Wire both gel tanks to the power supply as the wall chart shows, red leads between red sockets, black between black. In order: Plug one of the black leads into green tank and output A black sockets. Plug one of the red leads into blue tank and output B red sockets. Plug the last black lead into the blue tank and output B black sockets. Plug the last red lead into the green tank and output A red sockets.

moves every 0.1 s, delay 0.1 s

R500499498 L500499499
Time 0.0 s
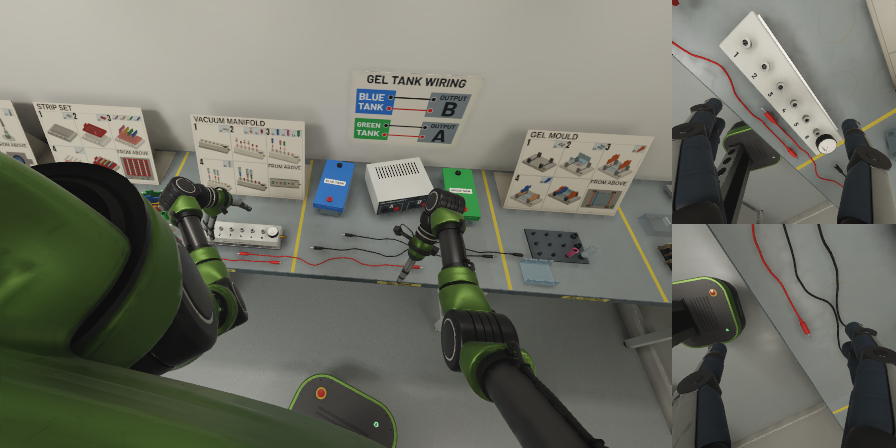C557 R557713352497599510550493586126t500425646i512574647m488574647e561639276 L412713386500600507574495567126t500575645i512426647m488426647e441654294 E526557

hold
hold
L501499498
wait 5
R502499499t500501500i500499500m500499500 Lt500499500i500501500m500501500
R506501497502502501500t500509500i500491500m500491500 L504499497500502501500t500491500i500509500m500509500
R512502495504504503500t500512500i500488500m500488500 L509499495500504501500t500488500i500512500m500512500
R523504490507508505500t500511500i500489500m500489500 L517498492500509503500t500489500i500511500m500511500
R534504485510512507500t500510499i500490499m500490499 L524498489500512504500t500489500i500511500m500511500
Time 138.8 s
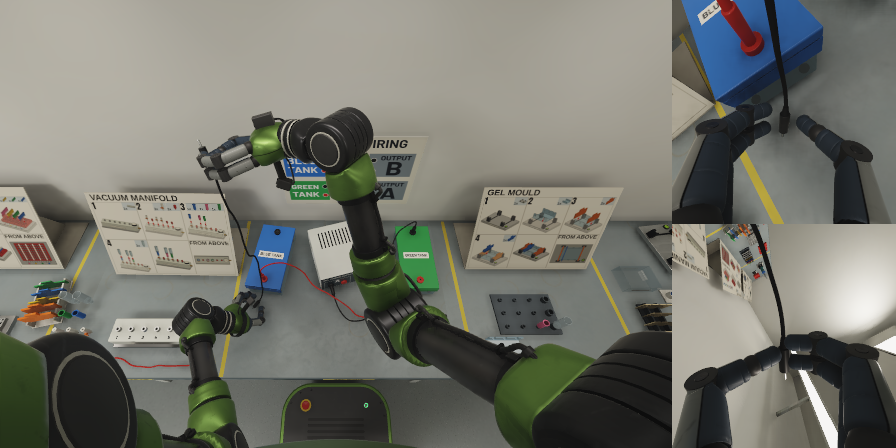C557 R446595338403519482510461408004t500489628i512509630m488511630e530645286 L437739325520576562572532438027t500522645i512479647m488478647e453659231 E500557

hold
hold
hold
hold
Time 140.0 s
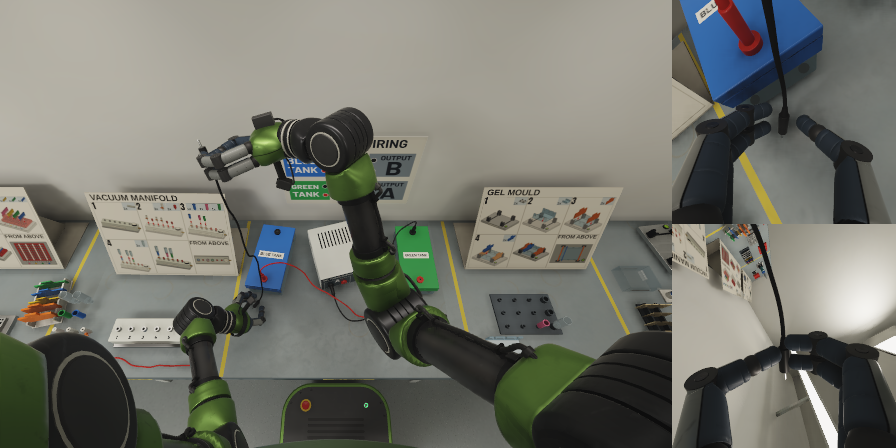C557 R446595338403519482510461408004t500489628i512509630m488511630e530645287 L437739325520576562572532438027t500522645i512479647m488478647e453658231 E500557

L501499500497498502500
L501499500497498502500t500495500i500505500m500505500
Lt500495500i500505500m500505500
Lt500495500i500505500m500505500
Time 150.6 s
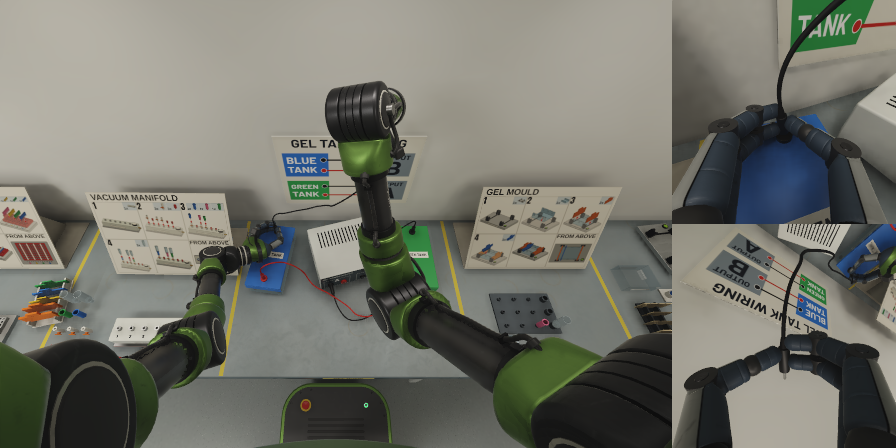C557 R515612377485582555417520447004t500489628i512509630m488511630e530641295 L448723386536534587591508459003t500509643i512488646m488489646e434652279 E500557

hold
hold
hold
hold
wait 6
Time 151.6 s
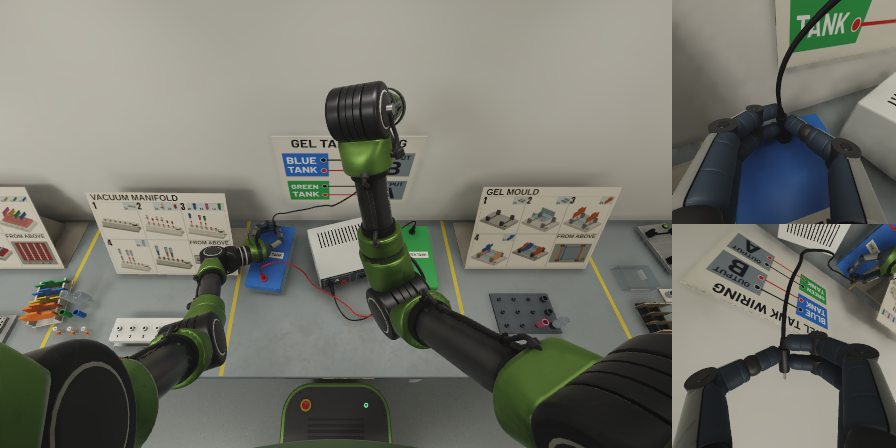C557 R515612377485582555417520447004t500489628i512509630m488511630e530641295 L448723386536533587591510459003t500509643i512488646m488489646e434653279 E500557

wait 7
L501509499496500501500
L501508500495500501500
L501508500495500501500
hold
L500509499499500500500
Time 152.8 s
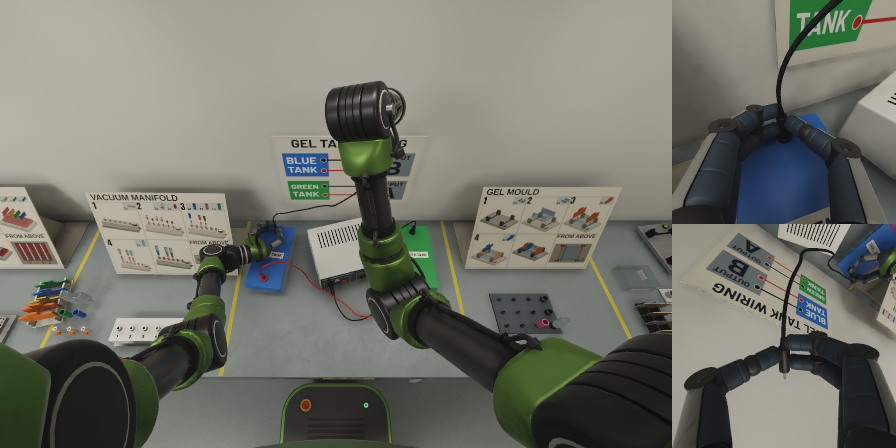C557 R515612377485582555417520447004t500489628i512509630m488511630e530641295 L449723386536536586590510458003t500509643i512489646m488489646e435653277 E500557

L500509498502500498500
L500510498504500498500
L500510497504500498500
L500510498501500500500
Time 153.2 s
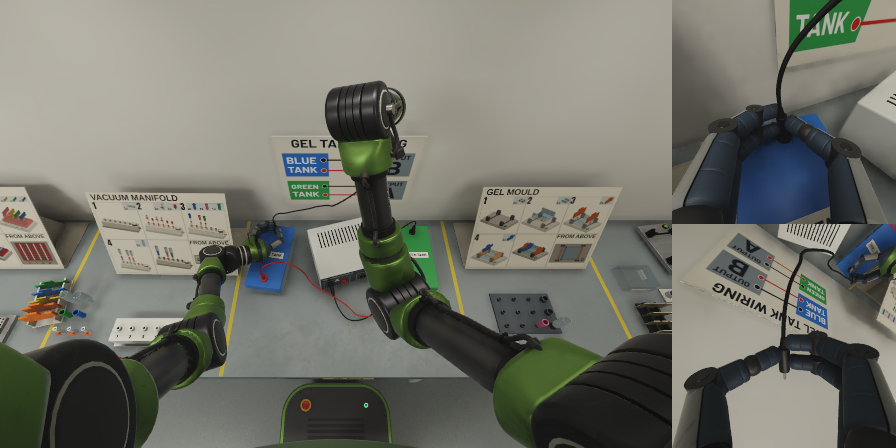C557 R515612377485582555417520447004t500489628i512509630m488511630e530641295 L448723386537532587590510458003t500509643i512488646m488489646e434652279 E500557

L501510499498500502500
L501510499496500502500
L501511499495499501500
L500511499495499499500
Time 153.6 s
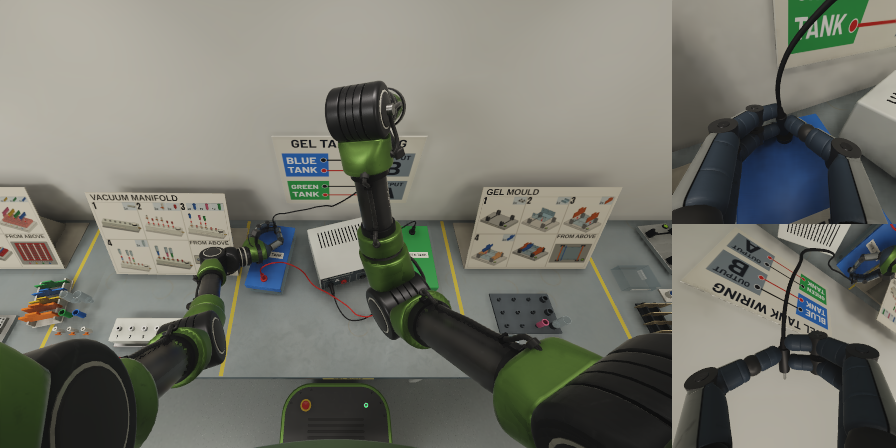C557 R515612377485582555417520447004t500489628i512509630m488511630e530641295 L448723386537532587590511458003t500509643i512488646m488489646e434652279 E500557

L500511499495498497500
hold
L500511499497499499500
hold
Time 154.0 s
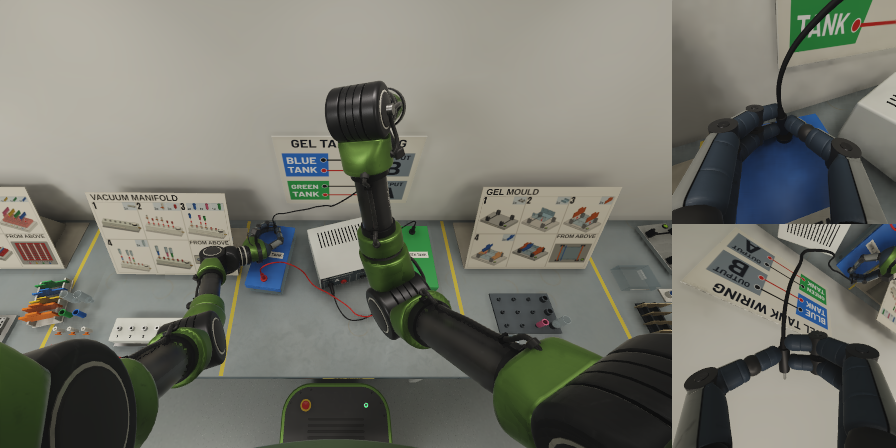C557 R515612377485582555417520447004t500489628i512509630m488511630e530641295 L448723386536534587591508459003t500509643i512488646m488489646e434652279 E500557

L501511499499500502500
hold
hold
hold
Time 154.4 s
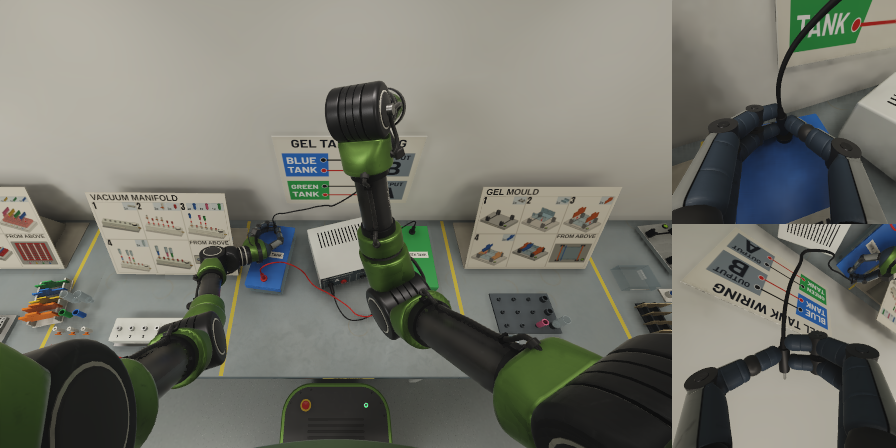C557 R515612377485582555417520447004t500489628i512509630m488511630e530641295 L448723386536533587590510459003t500509643i512488646m488489646e434653279 E500557

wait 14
L500511499497500500500
L501510499496500500500
L501509500495499501500
L501508500495499501500
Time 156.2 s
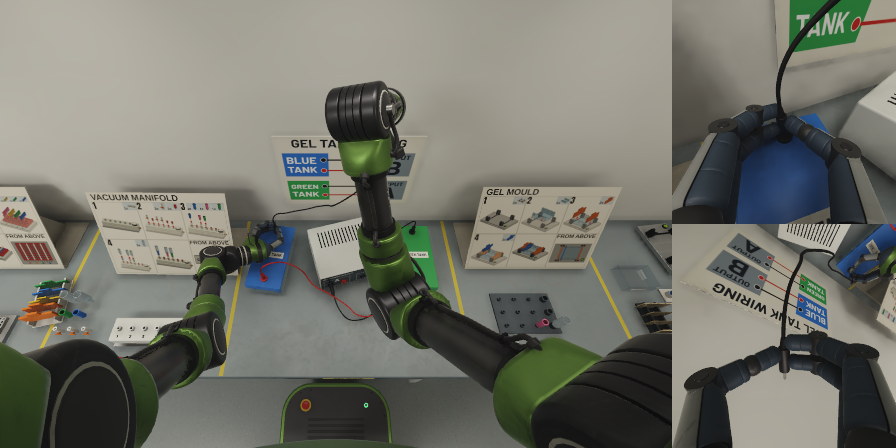C557 R515612377485582555417520447004t500489628i512509630m488511630e530641295 L448723386536534587590510458003t500509643i512488646m488489646e434653278 E500557

hold
L500508499500500499500
L499508498502500498500
L499509498504500498500
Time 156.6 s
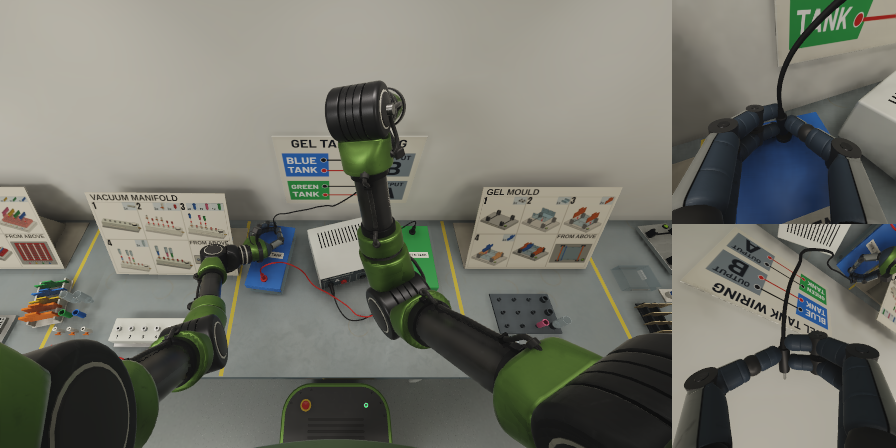C557 R515612377485582555417520447004t500489628i512509630m488511630e530641295 L449723386536536586590510458003t500509643i512489646m488489646e434653278 E500557

L499509498503500498500
L500509498501500500500
L500509499499500502500
L501509499497500502500
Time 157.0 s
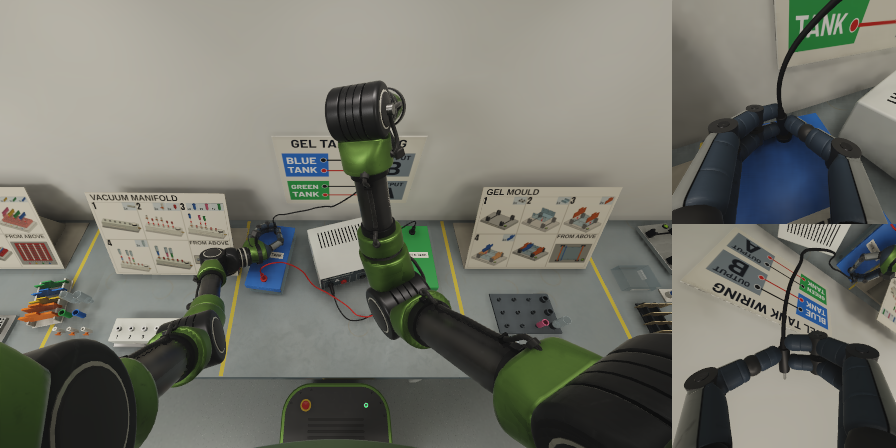C557 R515612377485582555417520447004t500489628i512509630m488511630e530641295 L448723385537531588590510458003t500509643i512489646m488489646e434652279 E500557

L501509500496500501500
L501509500495499498500
L500508500495498497500
hold
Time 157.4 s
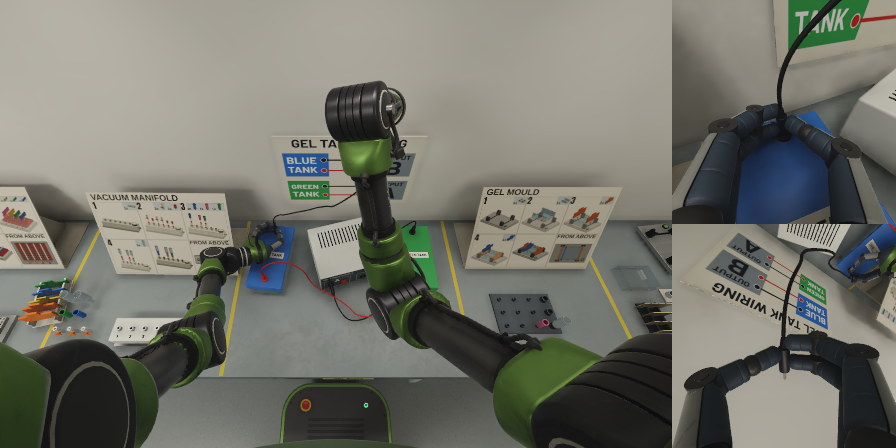C557 R515612377485582555417520447004t500489628i512509630m488511630e530641295 L448724386536533587590510458003t500509643i512489646m488489646e434652279 E500557

hold
L501509500499500500500
L501509500499501501500
hold
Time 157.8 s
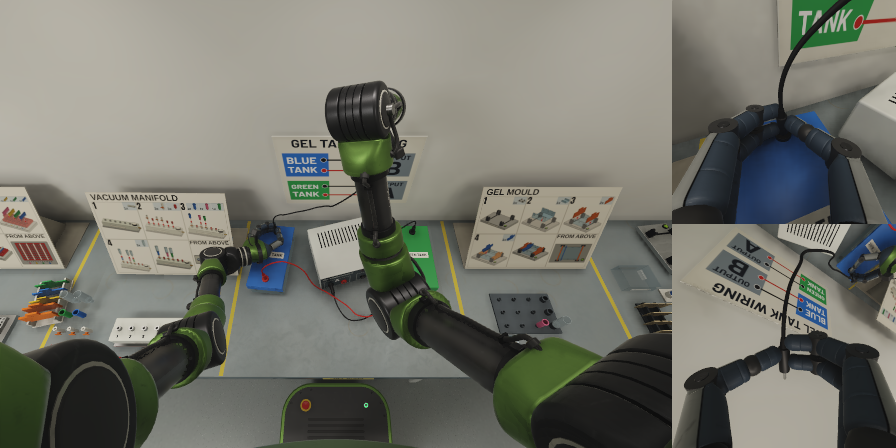C557 R515612377485582555417520447004t500489628i512509630m488511630e530641295 L448724386536534587591509459003t500509643i512489646m488489646e434652279 E500557

hold
hold
hold
hold
hold
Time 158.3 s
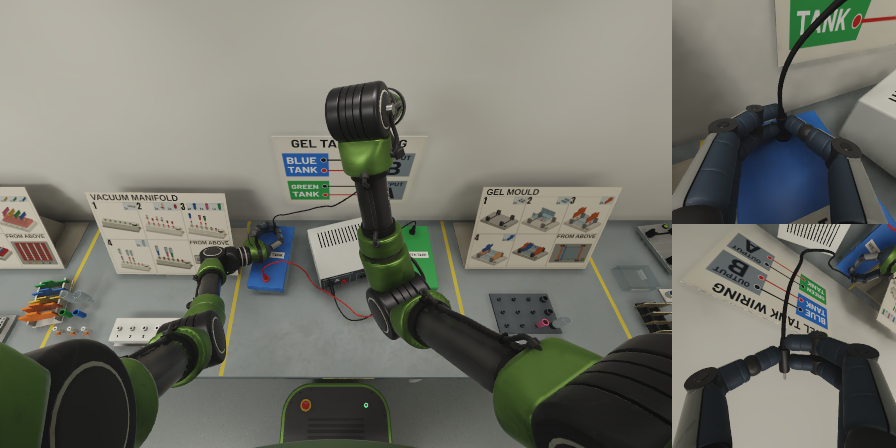C557 R515612377485582555417520447004t500489628i512509630m488511630e530641295 L448724386536534587590510458003t500509643i512489646m488489646e434652279 E500557

hold
hold
hold
hold
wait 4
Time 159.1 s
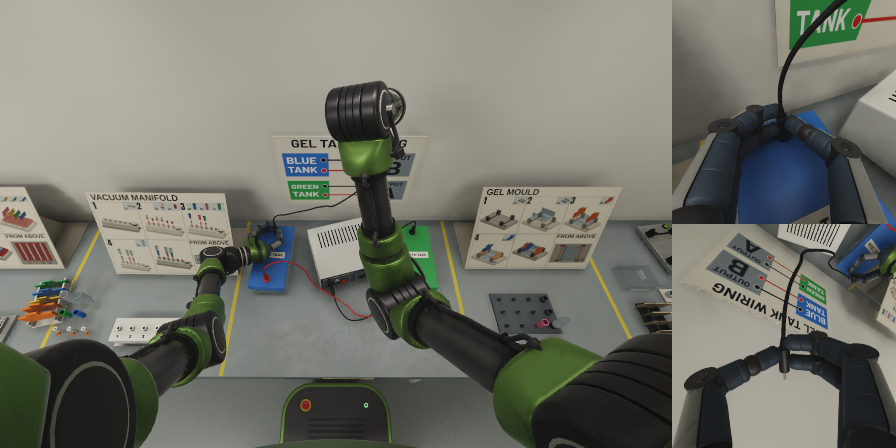C557 R515612377485582555417520447004t500489628i512509630m488511630e530641295 L448724386536534587590510458003t500509643i512489646m488489646e434652279 E500557

hold
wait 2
L501506499
L501503499
L501500499
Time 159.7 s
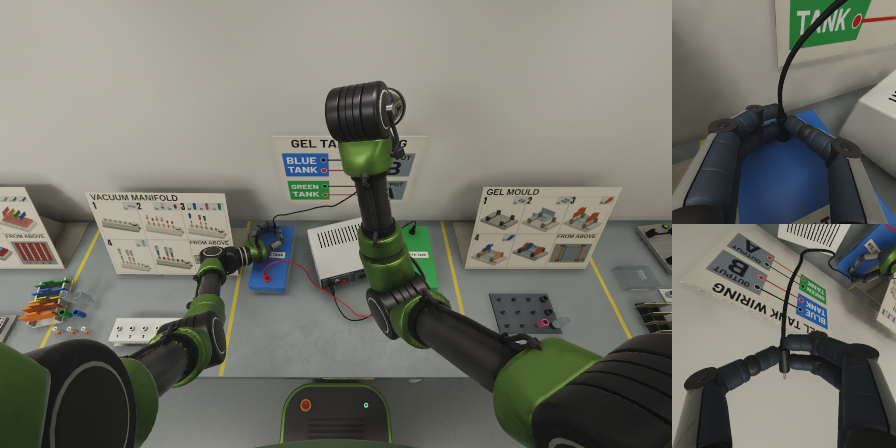C557 R515612377485582555417520447004t500489628i512509630m488511630e530641295 L448724385536534587590510458003t500509643i512489646m488489646e434653278 E500557

L500498499
L500498499
L500498499
hold
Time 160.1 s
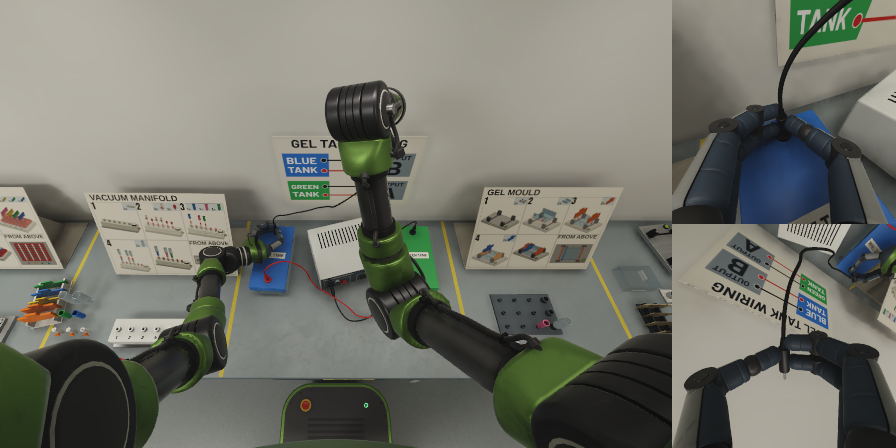C557 R515612376485583554417520447004t500489628i512509630m488511630e530641293 L449723384536535586590509458003t500509643i512489646m488489646e435653275 E500557

hold
hold
hold
hold
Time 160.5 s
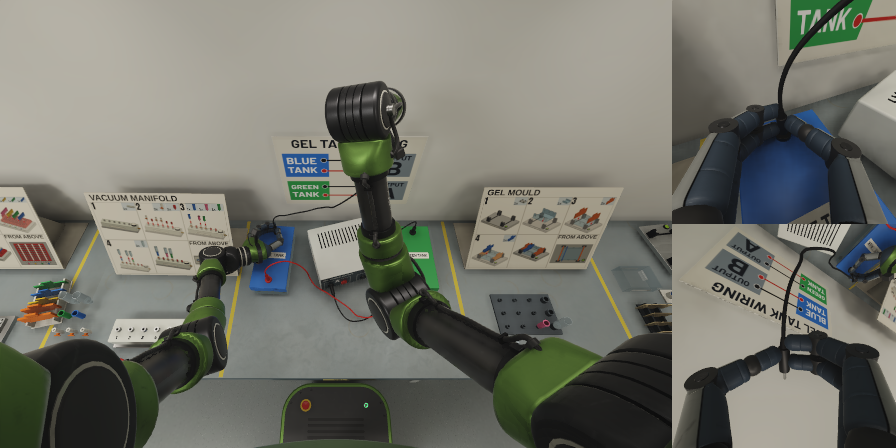C557 R515612376485583555417520447004t500489628i512509630m488511630e530641293 L449723384536535586590509458003t500509643i512489646m488489646e435653275 E500557

hold
hold
hold
hold
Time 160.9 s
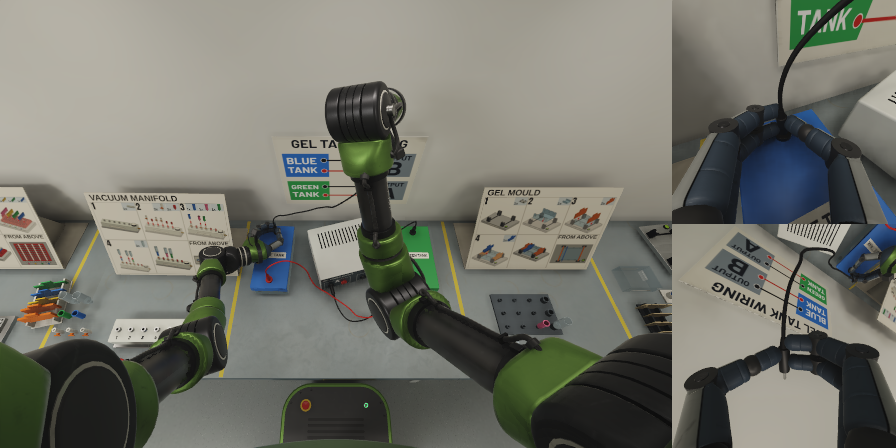C557 R515612376485583554417520447004t500489628i512509630m488511630e530641293 L449723384536535586590509458003t500509643i512489646m488489646e435653275 E500557

hold
hold
hold
hold
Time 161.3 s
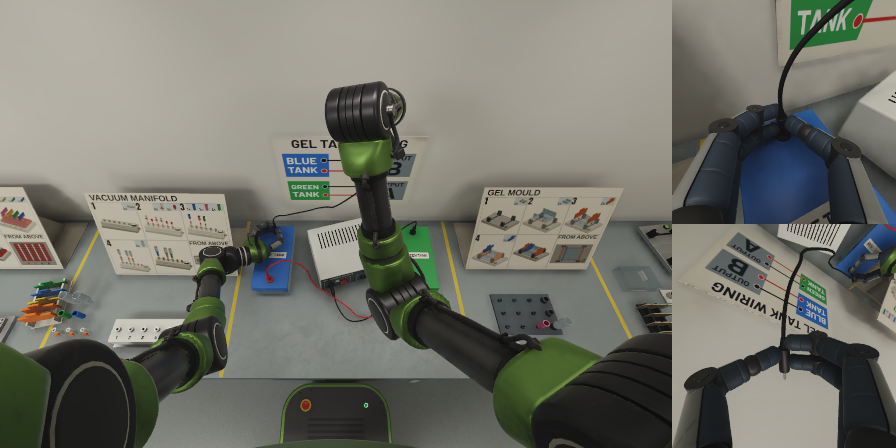C557 R515612376485583555417520447004t500489628i512509630m488511630e530641293 L449723384536535586590509458003t500509643i512489646m488489646e435653275 E500557

hold
hold
hold
hold
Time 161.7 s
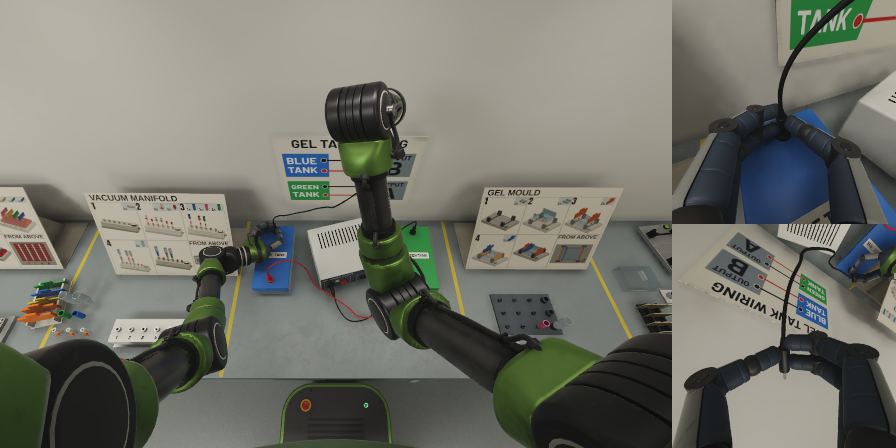C557 R515612376485583555417520447004t500489628i512509630m488511630e530641293 L449723384536535586590509458003t500509643i512489646m488489646e435653275 E500557

Lt500483491i500516493m500516493
L501500499t500498499i500502499m500502499
Lt500501500i500499500m500499500
L500500498t500502500i500498500m500498500
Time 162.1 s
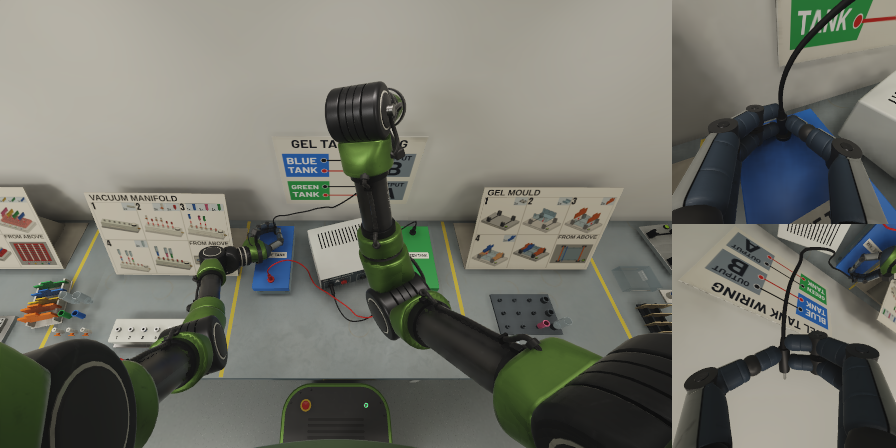C557 R515612376485582555417520447004t500489628i512509630m488511630e531641293 L449723384536535586590509458006t500511643i512488647m488487646e435653275 E500557

L499497494t500503500i500497500m500497500
R501501499 L496493489t500507501i500492500m500492500
R501507497497501499500 L491483480t500510501i500491499
R502517495494501499500 L485473472t500507502i500494500
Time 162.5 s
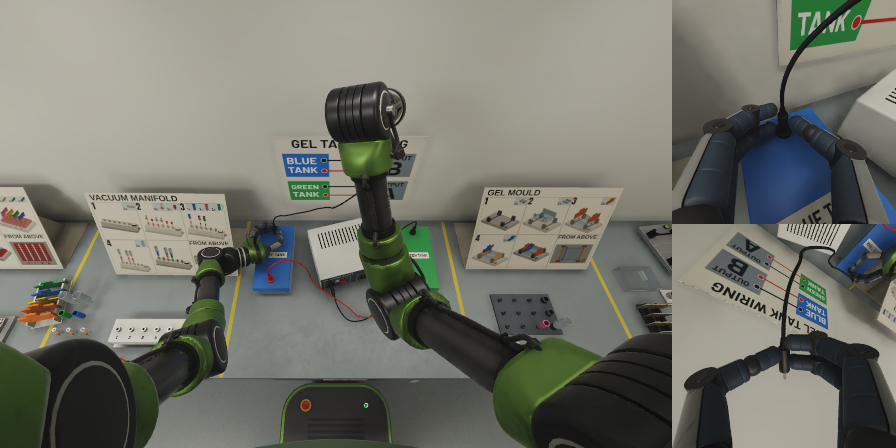C557 R515613376485583554417520447004t500489628i512509630m488511630e531641293 L447722381537535586590509458019t500517644i512481647m488481647e436655271 E500557

R503533491489503498500 L479460470t500504501i500498500
R505548488485504498500 L478450472t500502501
R508559485482506497500 L482444479500501500500
R510566483481507497500 L492444487499503500500
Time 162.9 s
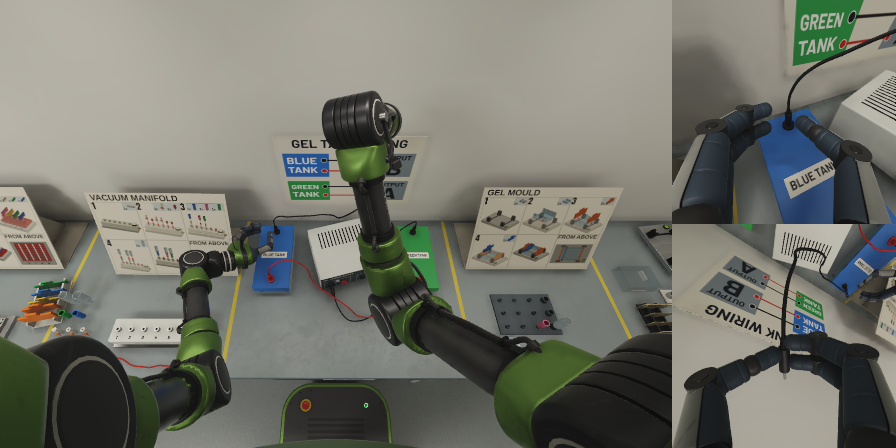C557 R516626373489590542416514448004t500489628i512509630m488511630e533644290 L441707373537536586590509458026t500522645i512479647m488479647e439658258 E500557

R512568481482508498500 L511453496497507501500
R513569479484508499500 L531464503494510501500
R514568477486509499500 L550476508491513502500
R514567475487509499500 L561484510489515503500
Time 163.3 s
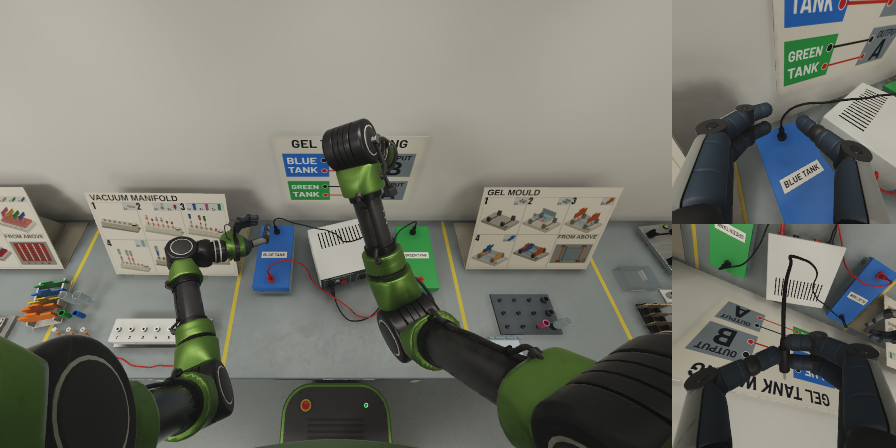C557 R520649366494597525411507454004t500489628i512509630m488511630e537649283 L447694373544541580586507450026t500522645i512479647m488479647e440658257 E500557

R514567473489509499500 L568491510487515504500
R514566472490509499500 L570494511486514505500
R513566471491509498500 L571497510485512506500
R512566470492509498500 L572498510485511508500
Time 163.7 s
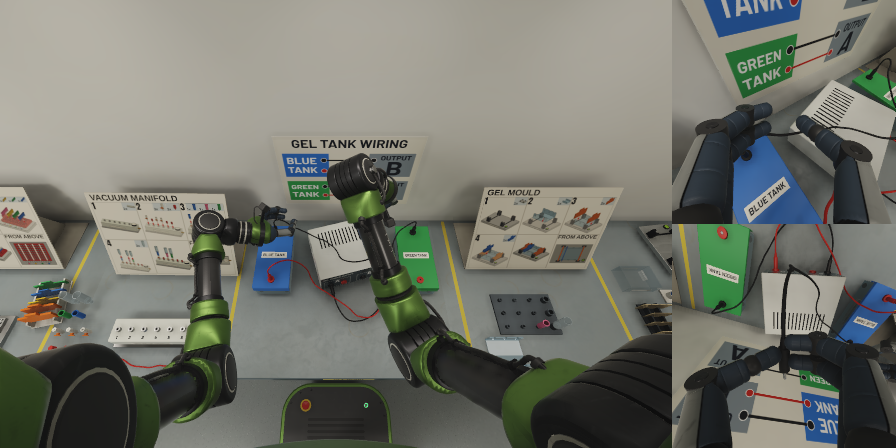C557 R524671358498599513407503463004t500489628i512509630m488511630e542654273 L469693376553555565577502436026t500522645i512479647m488479647e442657266 E500557

R511565468494509497500 L572500508486509509500
R510565466495508496500 L572500507486507509500
R509564464496507495500 L572500506487505510500
R508564463497506494500 L572499505487504511500
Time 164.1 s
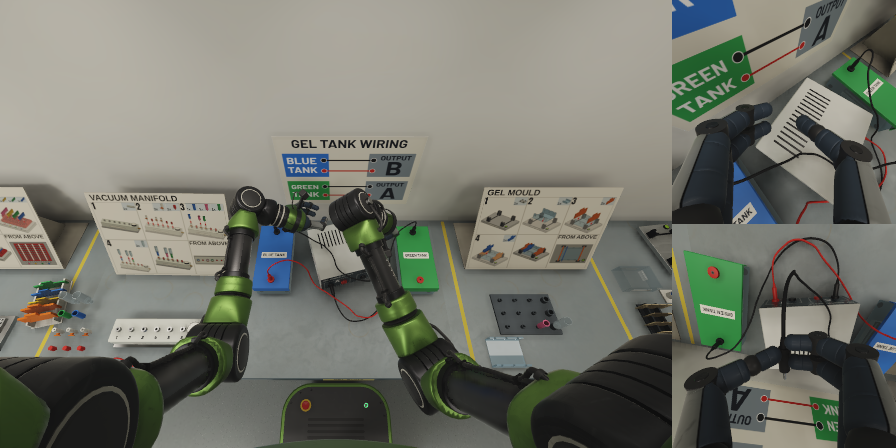C557 R527693347503600507404505472004t500489628i512509630m488511630e546657263 L493693379551570550571499429026t500522645i512479647m488479647e447653277 E500557

R507563462498504493500 L570499504489503511500
R506563461498502491500 L565500504491502511500
R505562460499499489500 L552506502494501508500
R503562461500497487500 L537514501496500506500
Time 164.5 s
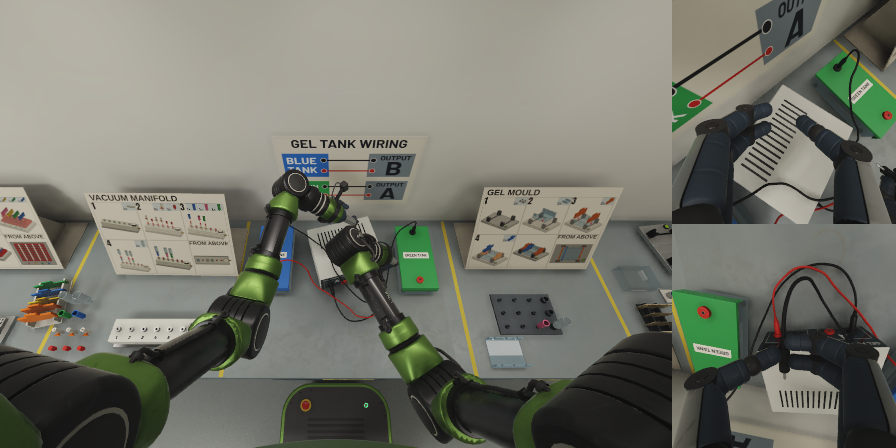C557 R529716333515599504405515474004t500489628i512509630m488511630e549659254 L515695381543581540569499428026t500522645i512479647m488479647e456648287 E500557

R501561467501495487500 L520523499
R498559478502494488500 L508529499
R495552494502494491500 L501533499
R493543510501496494500 L499534499
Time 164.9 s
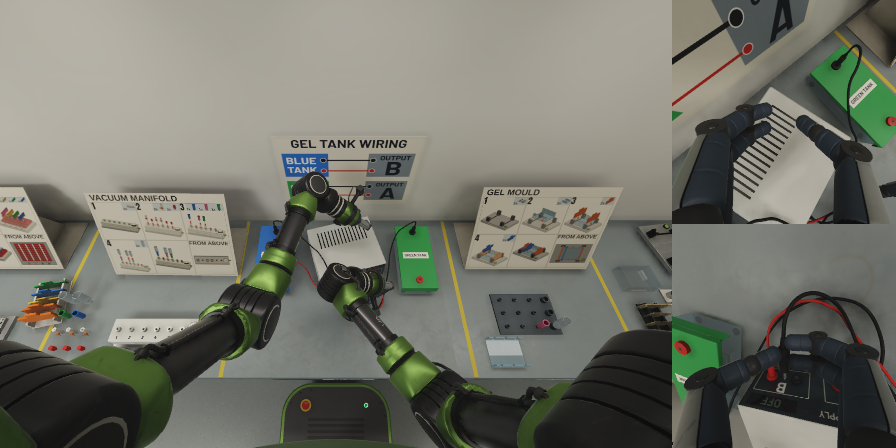C557 R530733327526596507409527469004t500489628i512509630m488511630e549659253 L519703381541583539569500428026t500522645i512479647m488479647e459646290 E500557

R492528519 L499535499
R493516520 L500534499
R495506515 L500531499
R497501509 L500527498
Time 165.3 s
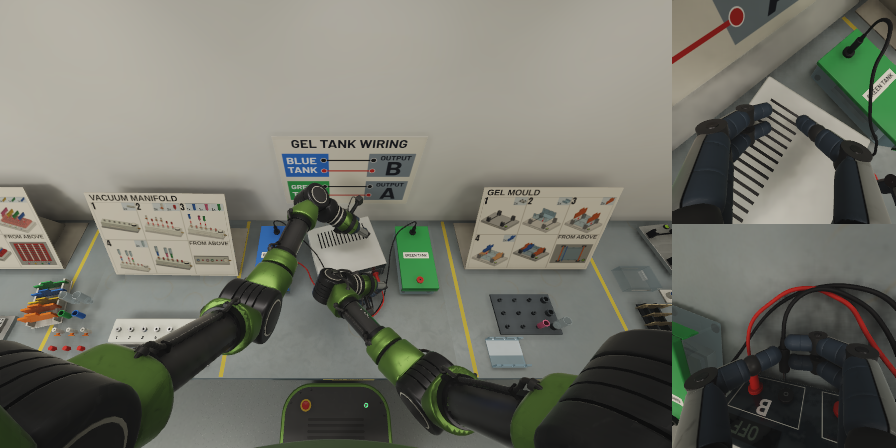C557 R527741333529595507410530468004t500489628i512509630m488511630e543657260 L519714381541582539569499428026t500522645i512479647m488479647e460644292 E500557

L500521498
L500516497
L500511498
L500512497
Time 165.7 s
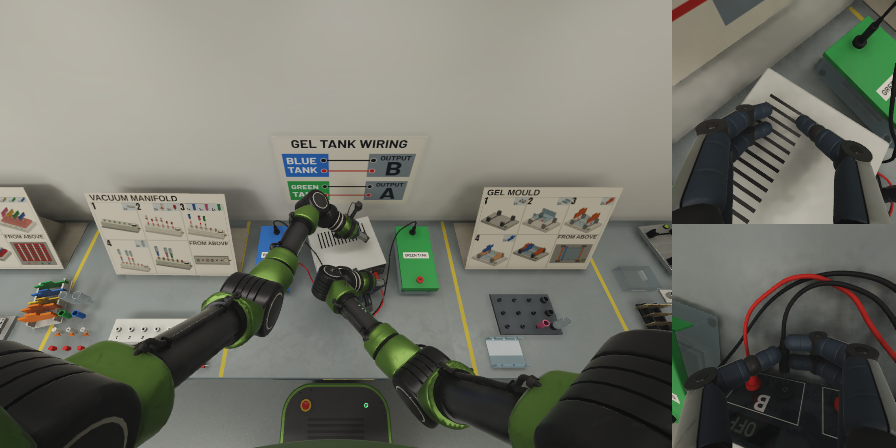C557 R527741334529596508410529468004t500489628i512509630m488511630e543657262 L519719382541582540569500428025t500522645i512479647m488480645e461643295 E500557

Lm500498502
hold
Lm500496504
hold
Lm500494505
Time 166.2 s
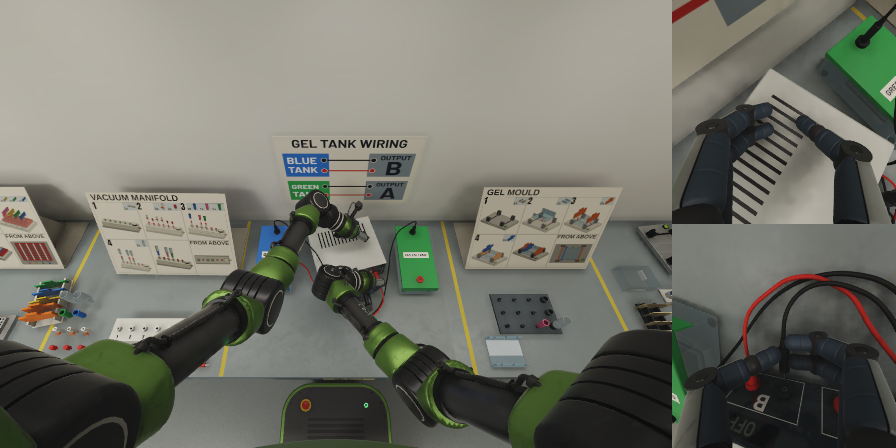C557 R527741335529596508410529468004t500489628i512509630m488511630e543657263 L519719383540582541569501428025t500522645i512479647m488482644e461643296 E500557

Lm500493506
Lm500492506
hold
Lm500491505
Lm500490505
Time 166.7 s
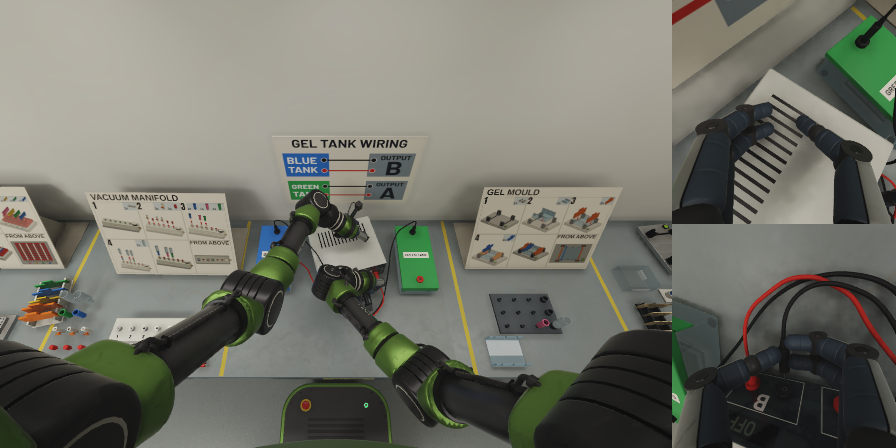C557 R527741335529596508410529468004t500489628i512509630m488511630e543657263 L519719383540582541569502428025t500522645i512479647m488482645e461643296 E500557

R501500502 Lm500489506
hold
Lm500488506
Lm500487506
hold
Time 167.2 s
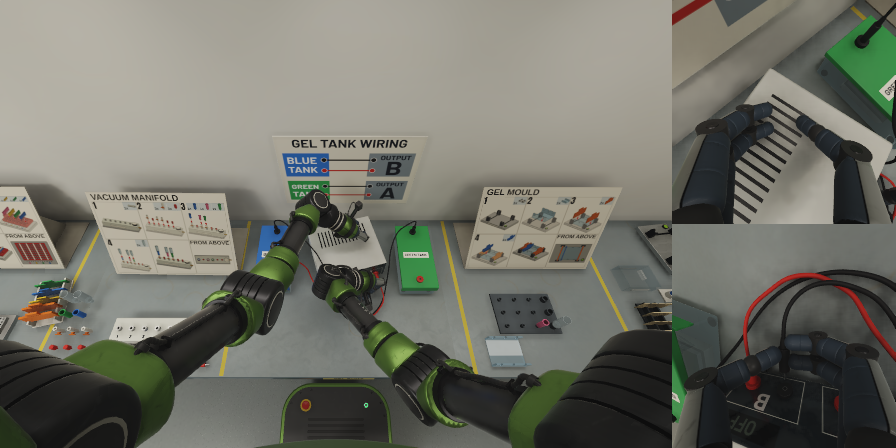C557 R527741336529596508410529468004t500489628i512509630m488511630e543657263 L519719383540582541570502428025t500522645i512479647m488482646e461643296 E500557

Lm500486505
R500501501 Lm500485505
R500501503
R499501506 Lm500485505
R499501510 Lm500484505
R498501512
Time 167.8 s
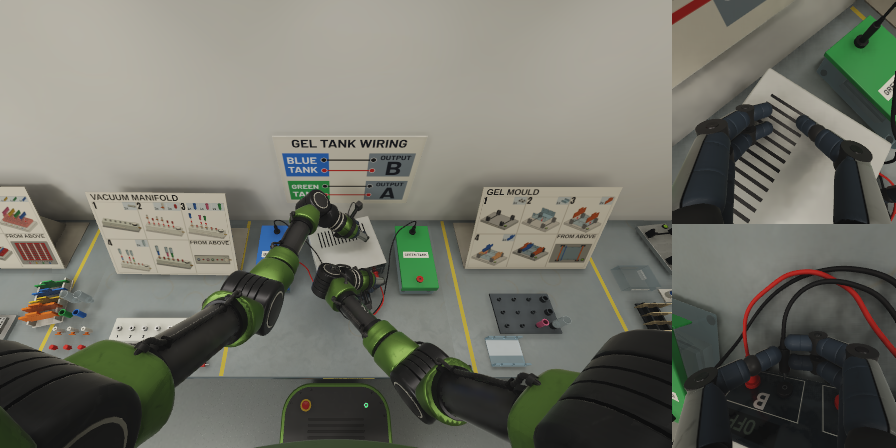C557 R527741337529596508410529468004t500489628i512509630m488511630e542656265 L519719383540582541570502428025t500522645i512479647m488481646e461643296 E500557

R498501512 Lm500483505
R498500510
R498500508
R499500506 Lm500482505
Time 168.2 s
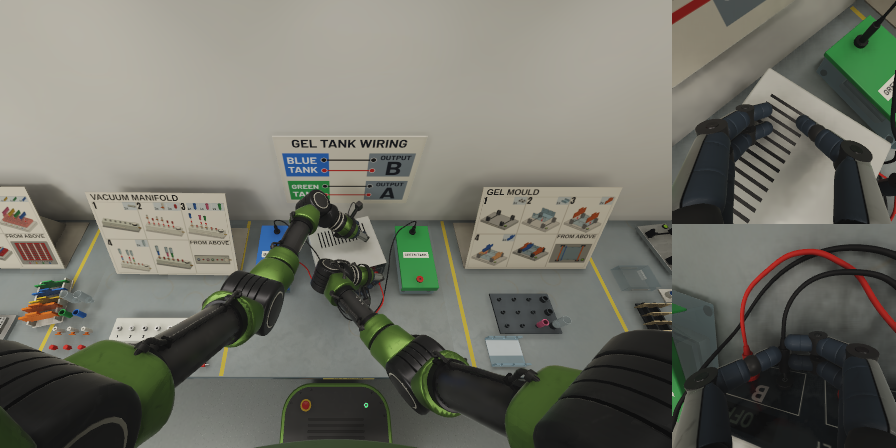C557 R526741340529596508410529468004t500489628i512509630m488511630e540655268 L519719383540582541570502428025t500522645i512479647m488481646e461643296 E500557

R499500505
Lm500482505
Lm500481505
hold
hold
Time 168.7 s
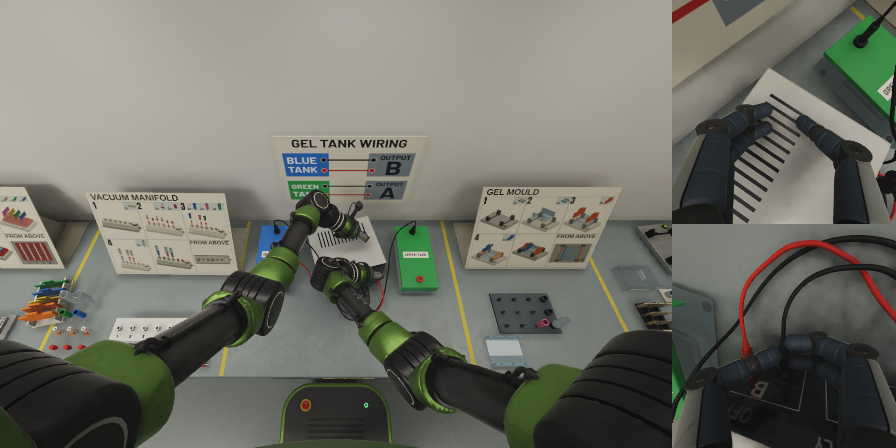C557 R526741341529596508410529468004t500489628i512509630m488511630e539655269 L519719383540582541569502428026t500522645i512479647m488480646e461643296 E500557

R499501505t500512492i500490494m500489494 L500512496m500481505
R498500507t500518486i500485490m500484490 L501512495
R497500510t500519484i500484489m500482489 L501512494m500481505
R497499511t500519485
R497499512t500516488i500485491m500484490
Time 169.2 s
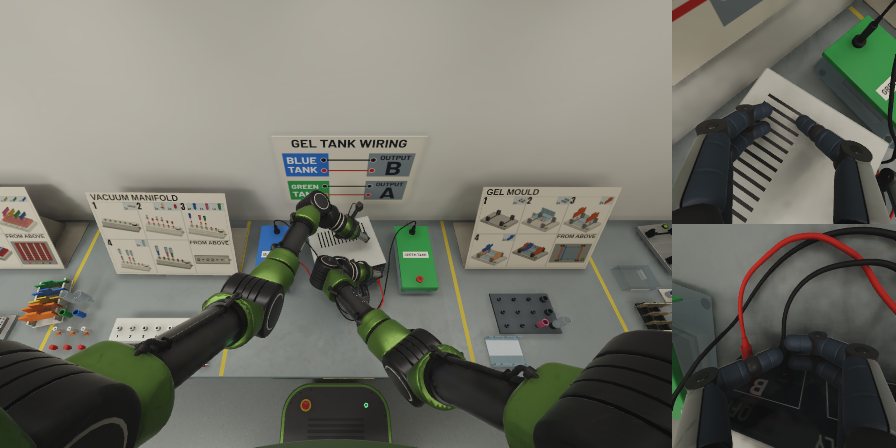C557 R525741343529595507410530468001t500491625i512509630m488510631e538654271 L519719382540582541569502428027t500522645i512479647m488477647e461644295 E500557

R496498511t500515490i500486491m500484490
R497498509
Lm500485504
Rt500516489i500485491m500483489 Lm500486504
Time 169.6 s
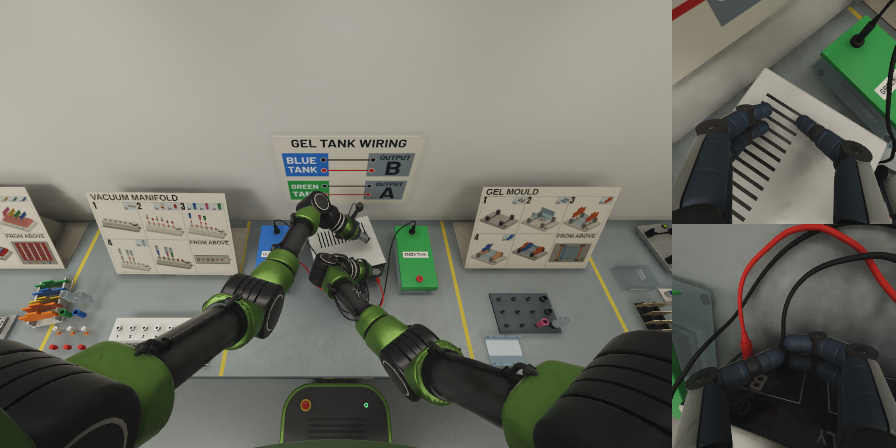C557 R525741344529595507410530468001t500491626i512509630m488510631e537654273 L520719382540582541569502428028t500522645i512479647m488476647e461644295 E500557

Lm500487504
Rt500517488i500484490m500482488
Lm500488503
hold
Lm500489503
Lm500490504
hold
R497499507 L498512498m500491504
R498499505 L498512499
R499500502 L498511500m500491503
R500500500 L498510500m500491503
R501501500
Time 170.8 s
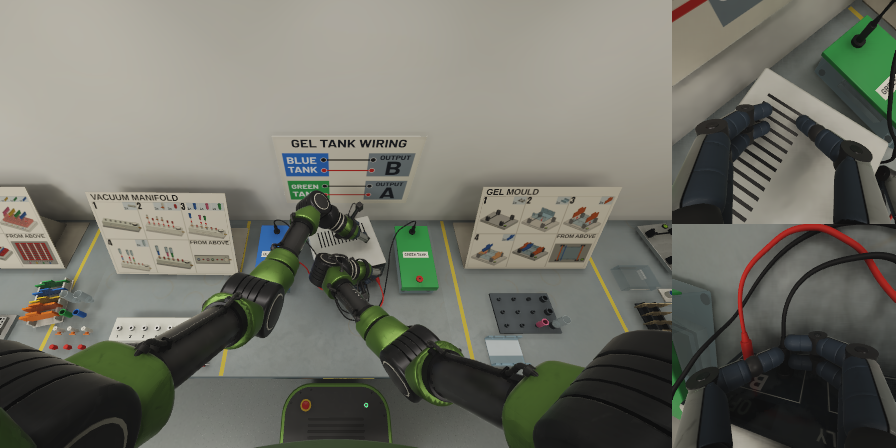C557 R525741344529596508410530468001t500491626i512509630m488510631e537654272 L519719382540582541569502428026t500522645i512479647m488478647e461643295 E500557

L499509499m500490504
hold
hold
Lm500488505
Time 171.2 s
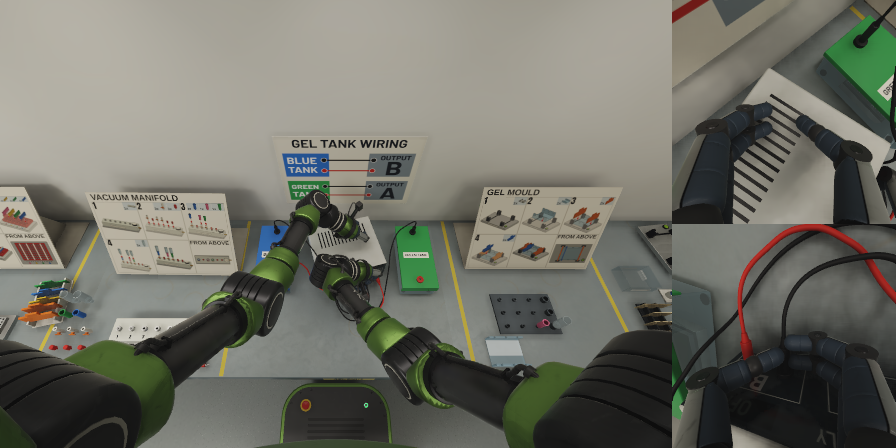C557 R525741343529596508410529468001t500491626i512509630m488510631e538654271 L519719382540582540569501428025t500522645i512479647m488480646e461643295 E500557

Lm500487505
hold
Rt500511492i500489493m500488491
R500500502t500500499i500500498m500498497 Lm500486504
Rt500491503i500508500m500506499
Rt500490504i500509501m500507500
Rt500490504i500509502m500507500 Lm500486504
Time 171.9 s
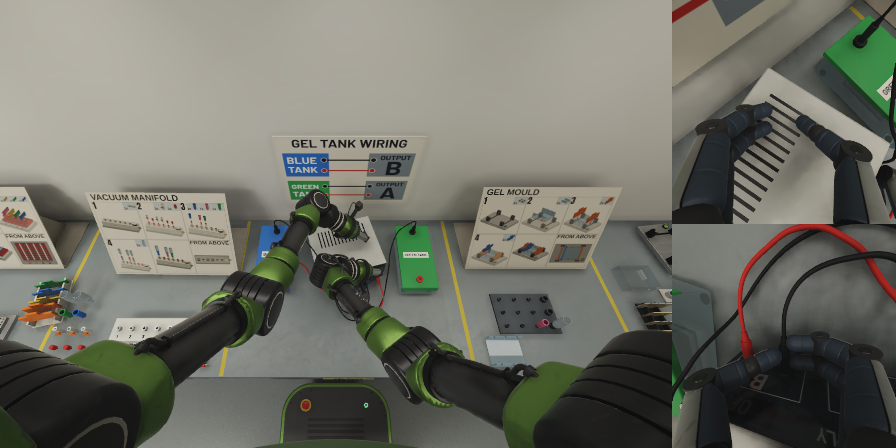C557 R525741344528596508410529468012t500485628i512514630m488515630e538654271 L519719382540582540569501428026t500522645i512479647m488480646e461643295 E500557

Rt500495502i500504501m500504500 Lm500485504
Rt500499500i500501500m500501500
R500500499
R499495498i500499500 Lm500485505
R497488496 Lm500485505
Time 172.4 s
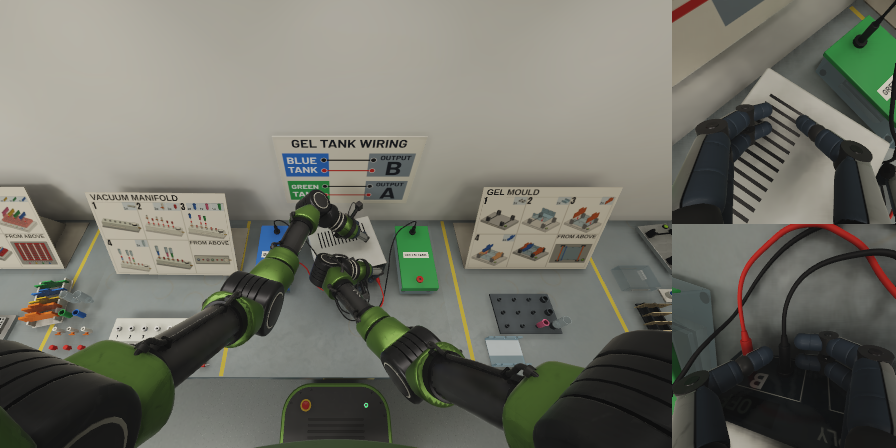C557 R525741344529596508410529468020t500481629i512518630m488518630e538654271 L519719382540582540569501428026t500522645i512479647m488480646e461643295 E500557

R495474493 L500503498
R493462488 L500496498m500484505
R493449484 L500482498
R494443480 L499465499m500486503
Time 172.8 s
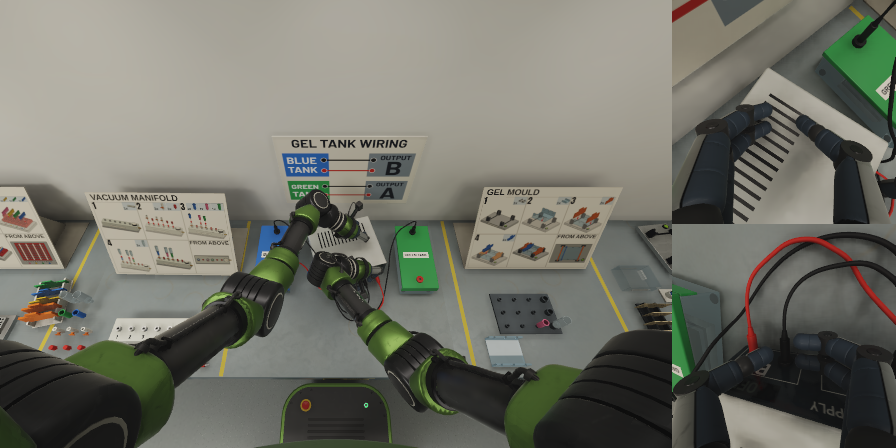C557 R523732341528596508410529468020t500481629i512517631m488518630e541656264 L519718381540582540569501428028t500522645i512479647m488474649e461644294 E500557

R498444481501502502500 L500448499m500499499
R502451484502505504500 L500440497501501500500m500510497
R509465491503510508500 L501445493504503501500m500513496
R514478497504513510500 L502456490507506503500
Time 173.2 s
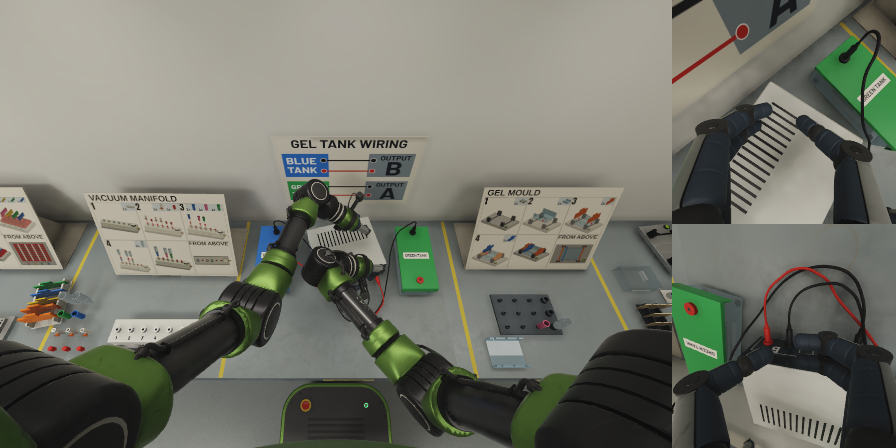C557 R523715335526596509408527471020t500481629i512517631m488518630e546658257 L519702381541582539569500428030t500522645i512479647m488471649e459647288 E500557

R518489502504516513500 L503475486510510504500
R519493504505517514500 L504490483513513506500
R520495505506518514500 L504501480516516507500
R520495505506518514500 L504505477517517507500
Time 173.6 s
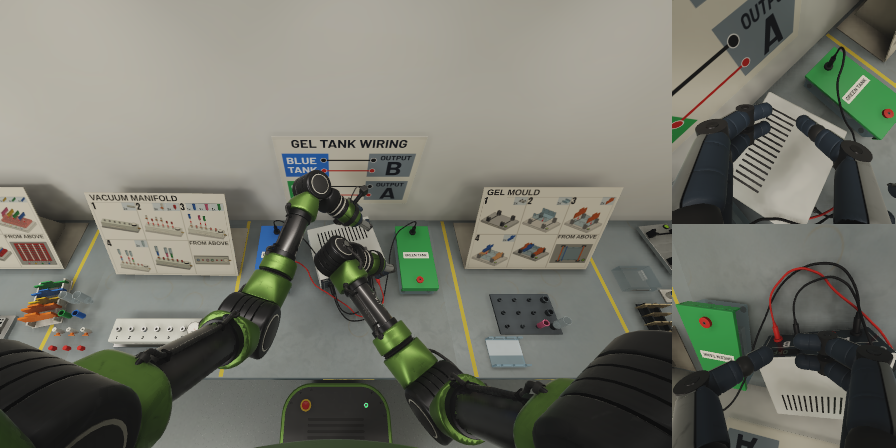C557 R528711336513599510402514489020t500481629i512517631m488518630e549659254 L520694377541580544560512421027t500522645i512479647m488478647e459650283 E500557

R520495504506519514500 L503506476517517507500
R520495503506519514500 L503506475517517508500
R520494503506519513500 L503506476517518508500
R520495503506519513500 L503506476517518508500
